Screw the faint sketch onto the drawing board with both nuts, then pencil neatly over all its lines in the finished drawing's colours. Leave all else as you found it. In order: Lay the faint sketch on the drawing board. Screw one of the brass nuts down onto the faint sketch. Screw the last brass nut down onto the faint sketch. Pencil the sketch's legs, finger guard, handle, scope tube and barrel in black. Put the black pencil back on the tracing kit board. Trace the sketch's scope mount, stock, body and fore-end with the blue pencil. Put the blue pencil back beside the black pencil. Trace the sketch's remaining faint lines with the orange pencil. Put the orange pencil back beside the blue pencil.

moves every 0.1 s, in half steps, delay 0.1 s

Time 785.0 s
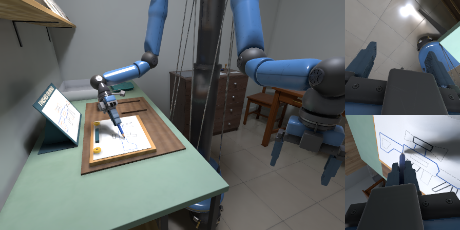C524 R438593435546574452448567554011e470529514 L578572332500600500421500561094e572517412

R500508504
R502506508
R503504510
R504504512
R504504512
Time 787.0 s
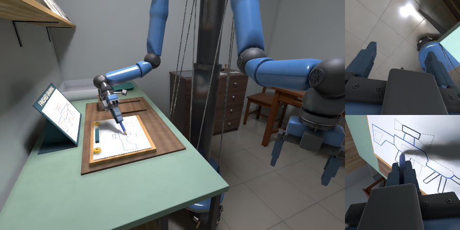C524 R437594443547573450449568553011e472530517 L578572332500600500421500561094e572517412

R496504513
R495504512
R495504512
R496504511
R497504513
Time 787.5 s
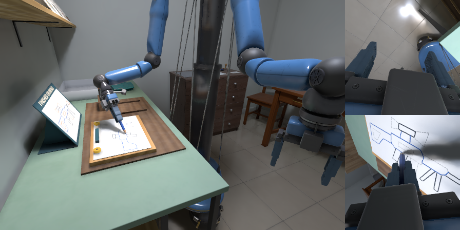C524 R436594446547573450449568553011e472530518 L578572332500600500421500561094e572517412

R496504513
R495504512
R495504512
R495504512
R495504512
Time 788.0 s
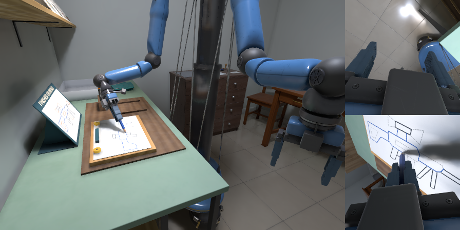C524 R435594448547573450449568553011e472530519 L578572332500600500421500561094e572517412

R496504513
R496504513
R495504512
R496504511
R496504511
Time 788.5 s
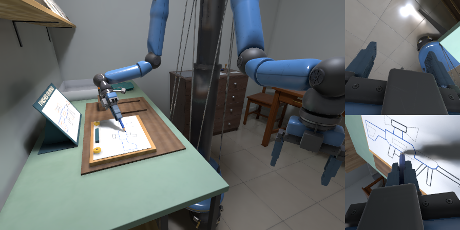C524 R434594451547573450449568553011e473530519 L578572332500600500421500561094e572517412

R496504513
R496504513
R495504512
R495504512
R495504512
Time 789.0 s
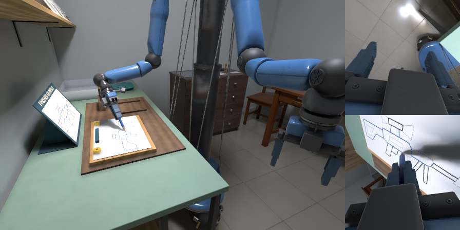C524 R433594453547573450449568553011e473530520 L578572332500600500421500561094e572517412

R496504511
R497504513
R496504513
R496504513
R495504512
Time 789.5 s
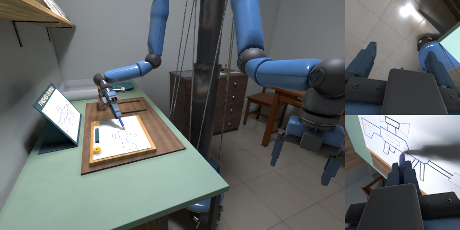C524 R432594456547573450449568552011e473530520 L578572332500600500421500561094e572517412

R495504512
R495504512
R496504511
R496504511
R496504511
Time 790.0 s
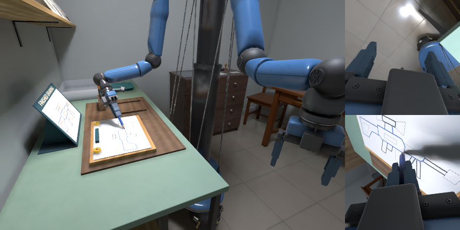C524 R431594458547573450449568553011e473530521 L578572332500600500421500561094e572517412

R494504505
R490504498
R489504496
R489504496
hold
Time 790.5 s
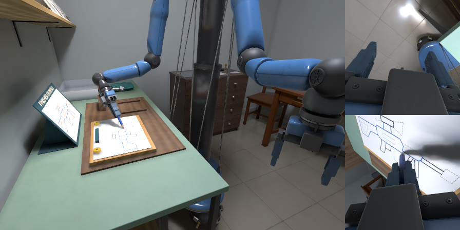C524 R430594459548573451449568553011e471530520 L578572332500600500421500561094e572517412

hold
hold
R496496497
R495492494
R490494489
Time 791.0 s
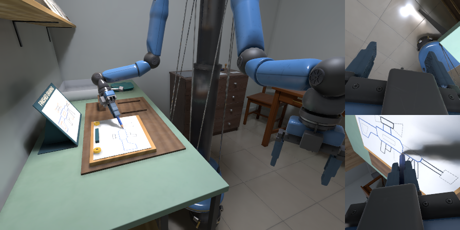C524 R429594458546574452449567553011e471530520 L578572332500600500421500561094e572517412

R484496486
R481498485
R484502486
R490506494
R496510502
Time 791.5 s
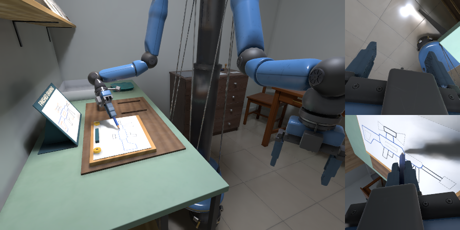C524 R425594454546574452448567553011e466529517 L577572332500600500421500561094e572517412

R499506507
R498504510
R496504511
R496504511
R495504512
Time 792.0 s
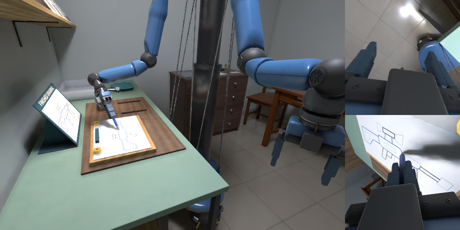C524 R424594456547573450449568553011e466529517 L578572332500600500421500561094e572517412

R496504513
R496504513
R497504513
R496504511
R495504512
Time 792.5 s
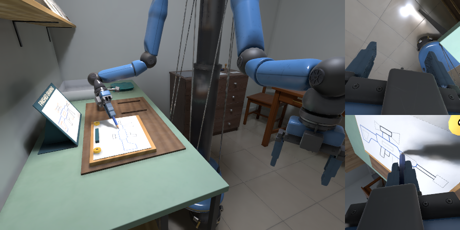C524 R423594458547573450449568553011e466529518 L578572332500600500421500561094e572517412

R495504512
R496504513
R496504513
R496504513
R496504511
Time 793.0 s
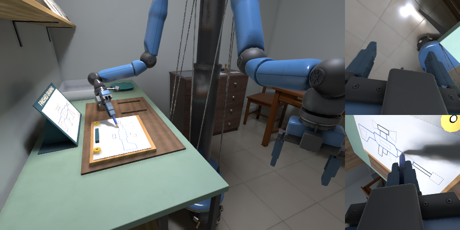C524 R422594461547573450449568552011e466529519 L578572332500600500421500561094e572517412

R496504511
R495504512
R496504513
R496504513
R495504512
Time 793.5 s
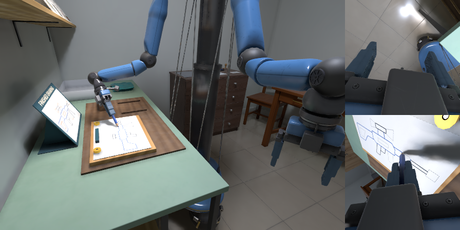C524 R421594463547573450449568552011e466529519 L578572332500600500421500561094e572517412

R496504511
R496504513
R496504513
R495504512
R496504511
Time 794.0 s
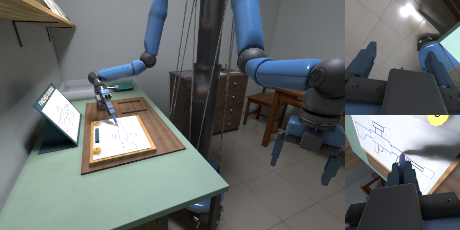C524 R420594466547573450449568552011e465529519 L578572332500600500421500561094e572517412

R496504511
R496504511
R496504511
R499504512
R504504512
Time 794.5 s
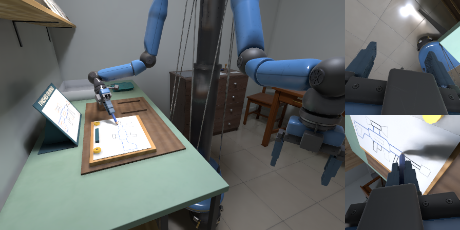C524 R419594468547573450449568552011e465529520 L578572332500600500421500561094e572517412

R505504511
R505504511
R505504511
R505504509
R504504507
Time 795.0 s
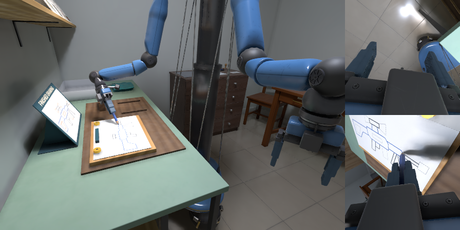C524 R420594470546573450449568553011e467529521 L578572332500600500421500561094e572517412

hold
hold
R504494503504498503500
R502482504505496506500
R496470505504490512500
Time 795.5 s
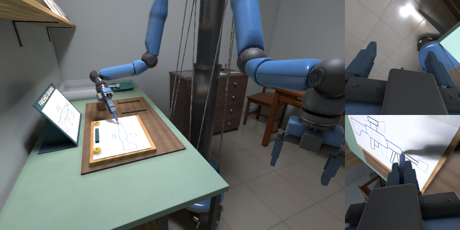C524 R420593471545575452447566553011e468529521 L577572332500600500421500561094e572517412

R489466505503486519500
R476466510504484525500
R461466520505482527500
R439470531505480527500
R424476541505480527500
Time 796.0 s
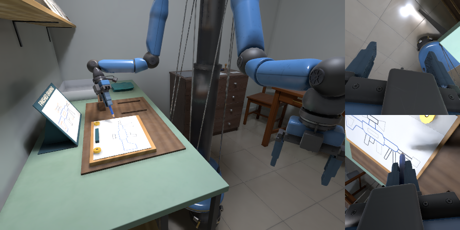C524 R409583476532587463424547544011e468529521 L578572332500600500421500561094e572517412

R416482552505482527500
R414488557506484524500
R416492565506484521500
R422494571505484520500
R429494576507486519500
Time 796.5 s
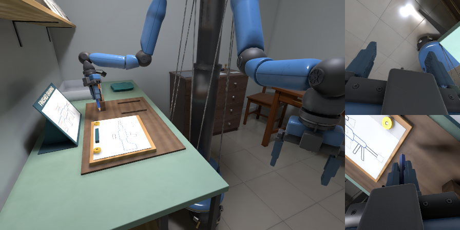C524 R387580494519594471410528533011e456527521 L577572332500600500421500561094e572517412

R436492582509486518500
R445488591511484517500
R454486595513482516500
R467484598514480515500
R477482601516480514500
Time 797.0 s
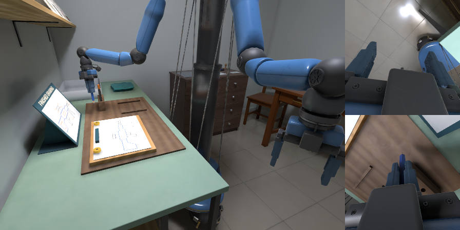C524 R375577517509598482403513521011e449524526 L577572332500600500421500561094e572517412

R491480601518478513500
R502480597518478513500
R511488580516482510500
R514496558514486506500
R511506535508492503500
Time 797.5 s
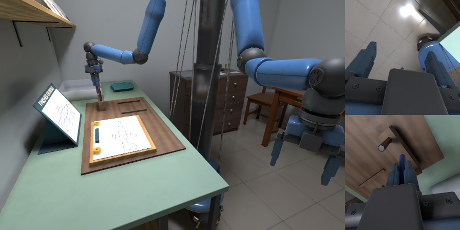C524 R375573540501600498400501504011e453526530 L578572332500600500421500561094e572517412

R506514517505496502500
R501514506
R500510500
hold
hold
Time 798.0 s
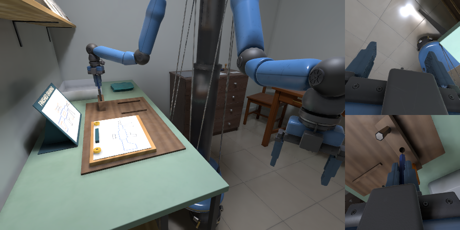C524 R376576542500600500400500502011e455526530 L577572332500600500421500561094e572517412

hold
R500512500
R500526500
R502532499
R499534498
R500540500
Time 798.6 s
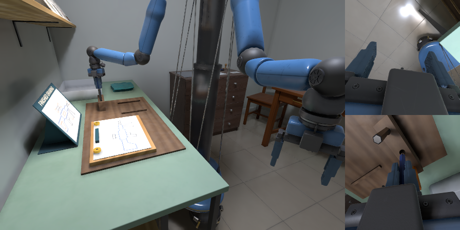C524 R376582542500600500400500502011e455526530 L577572332500600500421500561094e572517412

R500544500
R500544500
R500542500
R500532500
R500520500
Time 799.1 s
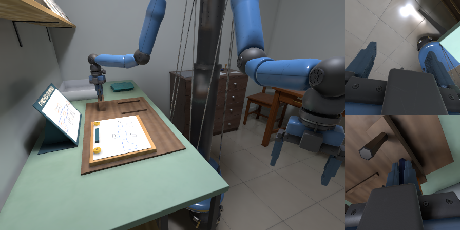C524 R376593542500600500400500502011e454526530 L577572332500600500421500561094e572517412

R500508500
hold
hold
R501500502499500498539
hold
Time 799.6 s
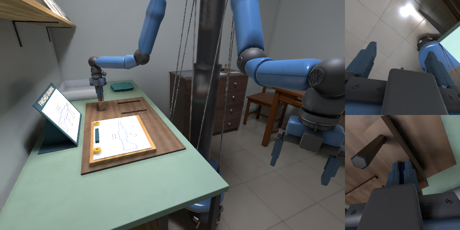C524 R376595542500600500400500502011e454526530 L578572332500600500421500561094e572517412

hold
hold
hold
hold
hold
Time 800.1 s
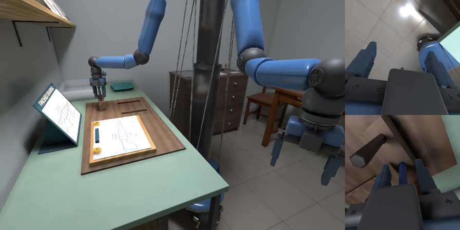C524 R376595542501600500400501502050e454526530 L577572332500600500421500561094e572517412

hold
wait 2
R495498516501502502500
R489498532501506502500
R478500545503514501500
R472502550504518500500
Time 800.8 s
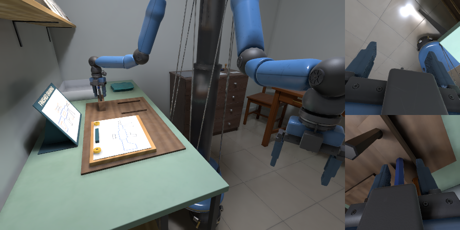C524 R374595547500600501400500505050e451525532 L578572332500600500421500561094e572517412

R478500545504514500500
R488500533503508501500
R496500518
hold
R502498499
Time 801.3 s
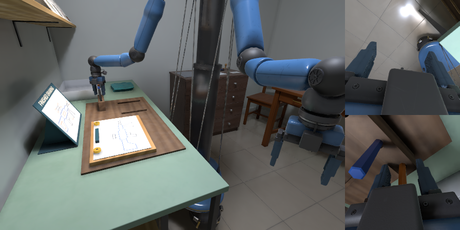C524 R370595556500600503401499514050e447523535 L577572332500600500421500561094e572517412

R502498499502500499460
R500500500500500500460
R497500499500500500460
R500500500500500500460
R500500500500500500468
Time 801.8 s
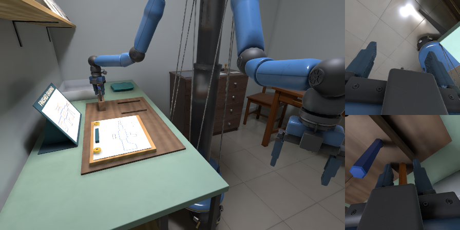C524 R370595556500600503401499514025e447523535 L577572332500600500421500561094e572517412

hold
hold
hold
hold
hold
R500482500
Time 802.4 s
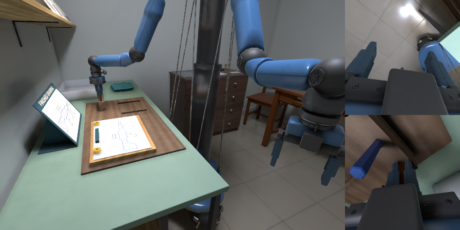C524 R370595556500600503401499514011e447523535 L577572332500600500421500561094e572517412

R500460500
R500438500
R502424499
R502428499
R505446497
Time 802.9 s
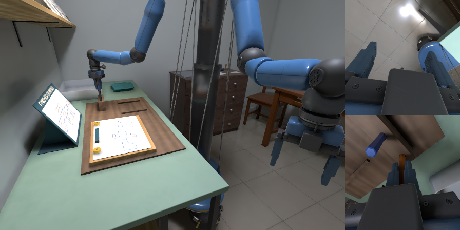C524 R370581556499600504401499514011e448523534 L577572332500600500421500561094e572517412

R520464487502498499500
R542478472
R561490456502500499500
R573498440
R576504428501502497500
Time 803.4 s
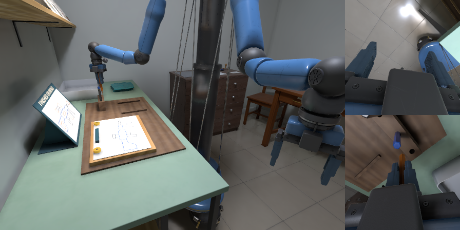C524 R383574546500600505401499514011e461528530 L577572332500600500421500561094e572517412

R572508421499506494500
R566512417494508492500
R559512414492508493500
R556512411491510491500
R554514408490514489500
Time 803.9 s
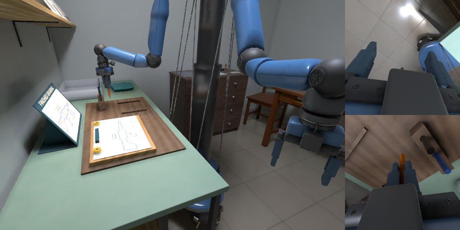C524 R399576525505600502402504520011e476531525 L577572332500600500421500561094e572517412

R550512405489516488500
R544512401486516487500
R540512399485518483500
R538514398484520481500
R532512396484520481500
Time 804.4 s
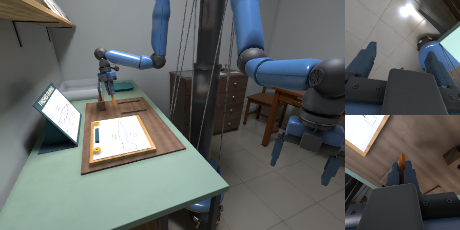C524 R412579499517598490408519533011e479531524 L578572332500600500421500561094e572517412

R529510393484522481500
R526510392483522480500
R523510394484522477500
R517508397485524474500
R513508402485524474500
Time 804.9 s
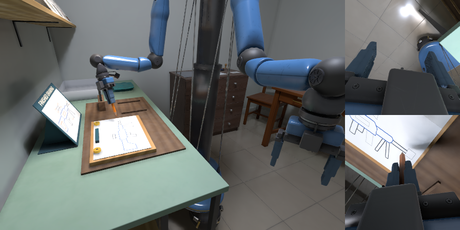C524 R419583470531591472422541546011e472530520 L578572332500600500421500561094e572517412

R509506408485522474500
R507506416485520474500
R502504434489516479500
R499504453492514484500
R498502470494510488500
